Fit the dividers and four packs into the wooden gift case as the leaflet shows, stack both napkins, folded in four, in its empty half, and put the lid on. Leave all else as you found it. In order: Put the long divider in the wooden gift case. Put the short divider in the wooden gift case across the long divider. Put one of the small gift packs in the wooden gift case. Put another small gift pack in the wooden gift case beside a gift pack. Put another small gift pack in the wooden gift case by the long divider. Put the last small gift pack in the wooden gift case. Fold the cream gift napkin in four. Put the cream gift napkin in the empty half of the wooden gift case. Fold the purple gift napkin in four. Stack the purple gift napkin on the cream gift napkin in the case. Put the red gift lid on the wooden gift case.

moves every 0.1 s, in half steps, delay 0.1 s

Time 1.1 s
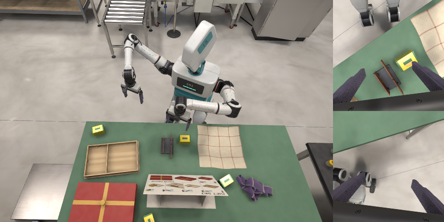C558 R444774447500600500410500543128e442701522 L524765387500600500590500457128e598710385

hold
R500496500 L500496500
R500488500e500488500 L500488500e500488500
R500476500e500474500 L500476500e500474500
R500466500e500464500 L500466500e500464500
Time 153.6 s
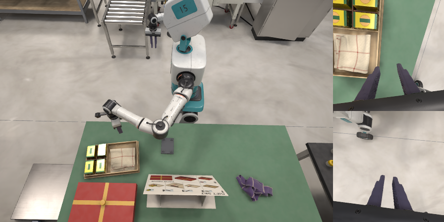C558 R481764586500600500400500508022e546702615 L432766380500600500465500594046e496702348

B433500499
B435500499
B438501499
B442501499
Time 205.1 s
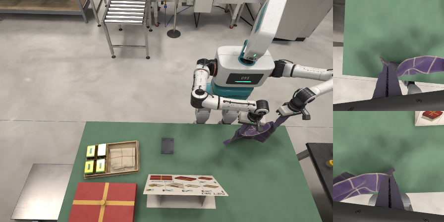C558 R619741366501600499402501520002e546684384 L668731372498600491405495470002e737669410

R473434567492496496500 L495470554490440514500
R469442571488496494500 L495476552488442516500
R467454571484496490500 L495480550486444518500e523488548
R467464567482496488500 L497482548488446516500e519484546
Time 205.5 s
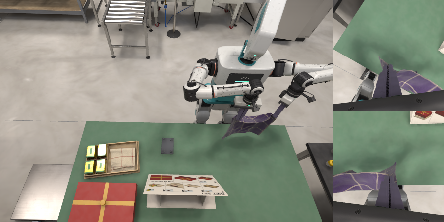C558 R612726381506599491402507516002e537677389 L667724384493597478429480433002e742666420

R473476553486498490500 L499486536492458512500
R483486536490498492500 L500492524496472508500
R494494516 L500498510498486504500
hold
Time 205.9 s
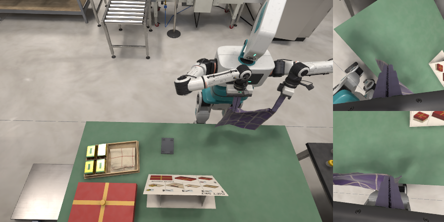C558 R607722392513597480402516513002e526673396 L667721391493595470452470418002e745663428

hold
L500500500502500500500
hold
hold
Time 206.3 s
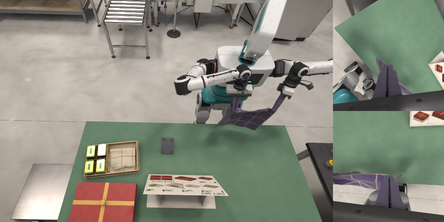C558 R607722392513597480402516513002e525673396 L667721391493595470453470417002e745663428

hold
hold
hold
hold
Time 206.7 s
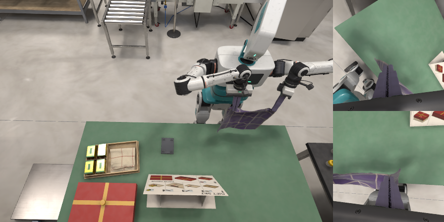C558 R607722392513597480402516513002e525673396 L667721391493595470453470417002e745663428

hold
hold
hold
hold
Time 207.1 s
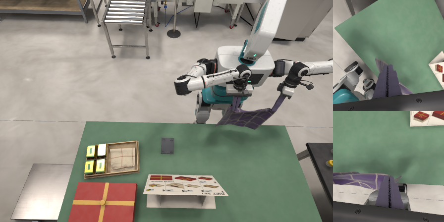C558 R607722392513597480402516513002e525673396 L667721391493595470452470417002e745663428

hold
hold
hold
hold
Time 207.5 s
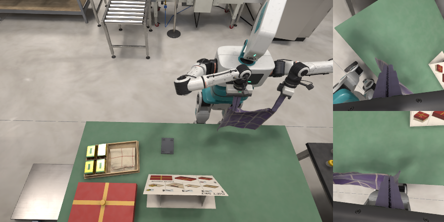C558 R607722392513597480402516513002e525673396 L667721391493595470452470417002e745663428

hold
hold
hold
R498520498508500504500 L502520496508500498500
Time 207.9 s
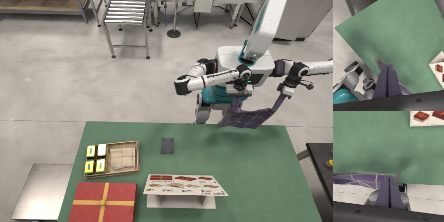C558 R607722392513597480402516513002e525673396 L667721391493595470452470417002e745663428

R496544494516500510500 L504544492518500496500
R496564486520500514500 L504564486526500495500
R496576482522500514500 L504576482528500493500
R496582478518500512500 L502582476524500492500
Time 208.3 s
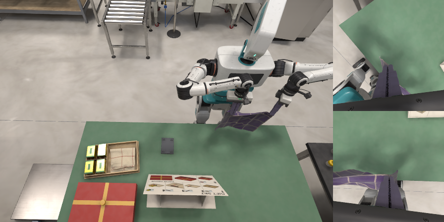C558 R606732390505600493401506514002e528678393 L668732389496599485452485414002e743665422

R497582468512500508500 L501580468520500494500e477520452
R497580456 L501580458514500496500e477522456
R497578448 L501578448506500498500e479528458
R499578438 L501576438502500500500e479530460
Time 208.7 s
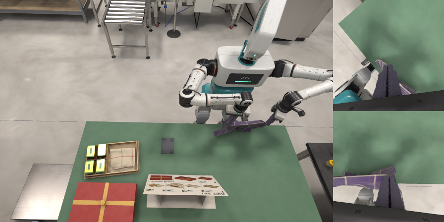C558 R606751382500600501401500515002e531688388 L668750381500600500451500413002e737670410

R499576430 L501576430500500500500
R500574426 L500576426
R500574426 L500574424
R500576426e520532492 L500574424e486522478
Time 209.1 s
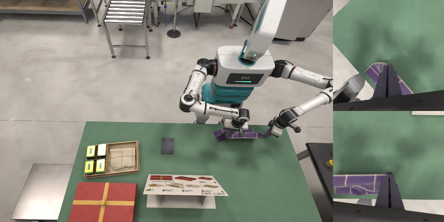C558 R606768367500600502401500515002e533698387 L668767366500600501451501413002e732677401

R500574424 L500574424e465540463
R500570424 L500572422
R500568424496500500500 L500568422496500500500
R498560422490500498500 L500556422492500502500
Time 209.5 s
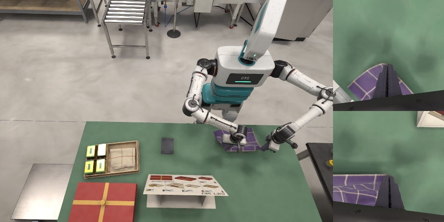C558 R605784351500600502401500515002e538706385 L668784350500600501451501413002e724687392

R498548420486500496500 L500546420488500502500
R500536420482500496500 L498534420486500502500
R500528420480502496500 L498526420484500502500
R500524420478502494500e516510496 L500524420484500502500
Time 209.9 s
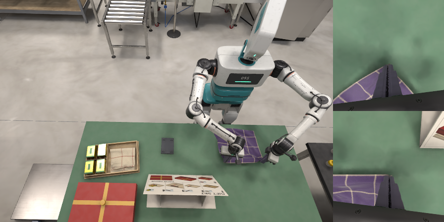C558 R605795334502600492401503514002e544712384 L667794333499600494451495413002e716696387

R500522424480500494500 L500522424484500502500
R499516436482500494500 L499516436486500502500
R499512452486500496500 L501510452488500502500
R501504472 L501504472
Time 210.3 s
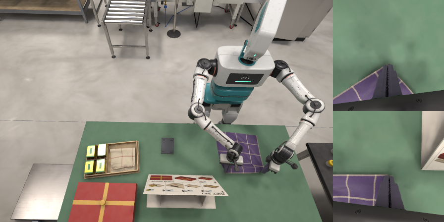C558 R605800319506598480401509514002e548715384 L667799319498599485451486414002e710702384

hold
hold
R500498500498500500500
hold
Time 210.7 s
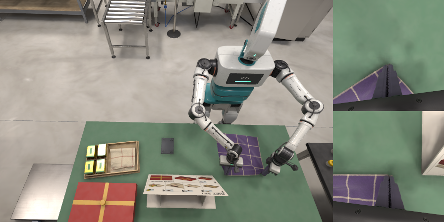C558 R605800317507597478401510514002e549716384 L667799316498598483451484414002e709703384

hold
R498500500500500500511 L498498498500500500515
R496500500500500500520 L498498494500500500520
R492500500 L494500490
R490500502 L490502484
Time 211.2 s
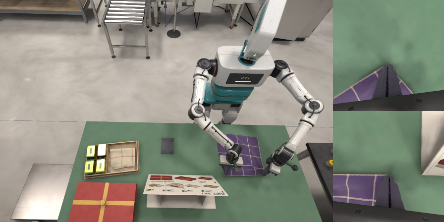C558 R605800317507597477401510513002e548716384 L667799316498598483451484414010e709703384

R486500502 L483500472
R480500504 L477498462
R470500505 L475488457
R460498505 L479470464
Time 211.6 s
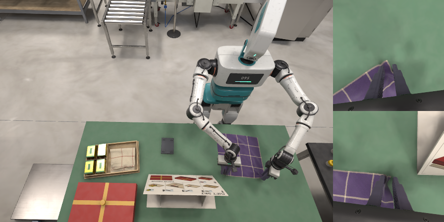C558 R601800318507597477401510513022e545716384 L664799310498599483451484414022e701706382

R458492505 L488444484498502500500
R462484505 L500430504500510498500
R480462504e476472504 L508448522502530498500
R498446502502498500500 L505478534502550498500
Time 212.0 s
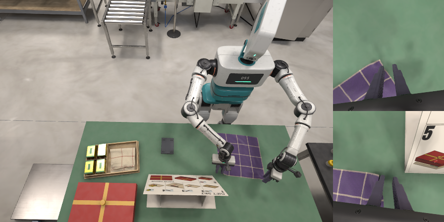C558 R593798319507597477401510513022e537715387 L661788306498599483448484416022e698702381

R506446508502488502500 L507494538502558498500
R510456518504476504500 L507498538504560498500
R509474526506464504500 L505498540504560496500e530488511
R511490530506458504500 L505498540504560496500
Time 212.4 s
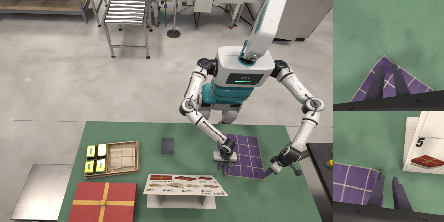C558 R593787321508597479400509504022e534709387 L663785314493599487418487444022e707699383

R509498534506456504500 L507498538504560498500
R509500534504454504500 L509500538504560498500
R509500534506454504500 L509500540504558496500
R509500534506456504500 L507500540504558496503
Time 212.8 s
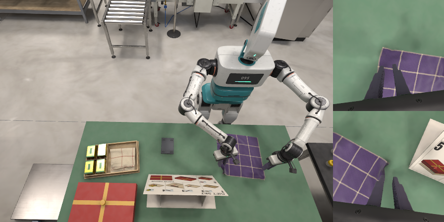C558 R595786328511598486405506471022e533708387 L664785323491599493401490487022e714697386

R509498534506456504500 L507500538502560496500
R507500534504454504504e498492500 L509504538502560496507
R509502534504454504500 L509506538502560496500
R509506534504456506510 L509510538500560496510
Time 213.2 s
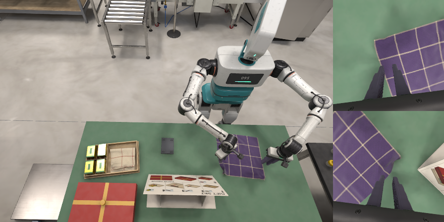C558 R597786336511599493420505440022e532707387 L666785331492600498405493532023e718697388

R507510534502456506500 L509510538498560498500
R507512534500454506510 L509510538498558496505
R507512532500454506500 L509510538500558496500
R507512532500456508506 L509510536500560496505e516494510
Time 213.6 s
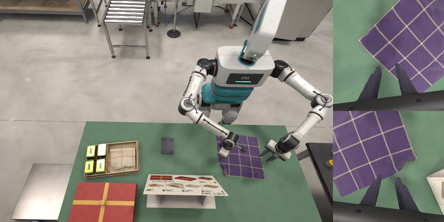C558 R599787343508600498445503416038e533708387 L668787340495600500429496571038e723698390

R505512530500456508500 L509512536498560496500
R505510530502456506505 L509510536498558496505
R505510530502460506500e508496496 L507508534500556496500
R506510524500464506500e508494496 L507508532500552496500
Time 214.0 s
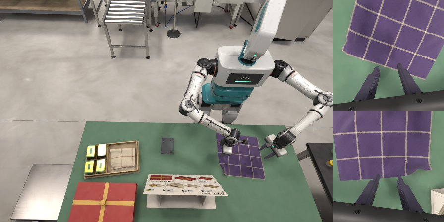C558 R601790350503600500477501403049e534708387 L670790348498600500468499595048e726697393

R506506516500474504500e506500498 L508506524498542498500
R504504512500484502500e500498500 L504504516500528500500
R502502506500492500500 L502504508500512500500
hold
